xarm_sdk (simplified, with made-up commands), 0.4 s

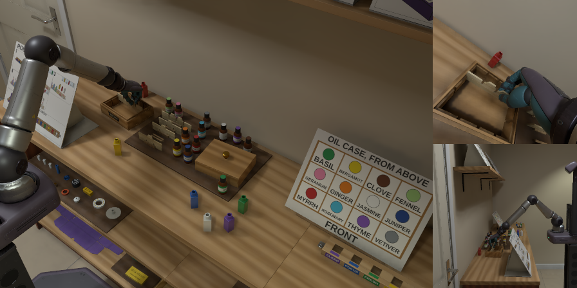R 698 142 66, 6 1 -100, 100 -6 6, 0, tips 15 40 125, 24 54 126, 6 54 125, -10 43 56, -22 42 51. Base. Camera -330 -1042 1207, 60 43 -67, 59 -80 2
arm.set_servo_cartesian([697.8, 142.4, 65.6, 176.5, -0.8, 86.3])
arm.set_gripper_position(0)
arm.move_thumb(15.1, 39.7, 124.6)
arm.move_index(23.7, 54.1, 125.7)
arm.move_middle(6.1, 53.8, 125.4)
arm.move_ring(-10.4, 43.2, 55.6)
arm.move_little(-22.1, 42.2, 51.0)
base.move(0.0, 0.0, 0.0)

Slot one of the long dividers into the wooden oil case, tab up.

arm.set_servo_cartesian([697.3, 142.2, 53.7, 176.5, -0.8, 86.3])
arm.move_thumb(16.5, 52.3, 120.5)
arm.move_index(22.0, 46.5, 122.8)
arm.move_middle(5.6, 47.2, 122.1)
arm.move_ring(-10.1, 42.7, 55.7)
arm.move_little(-21.7, 42.2, 51.1)
base.move(0.0, 0.1, 0.0)
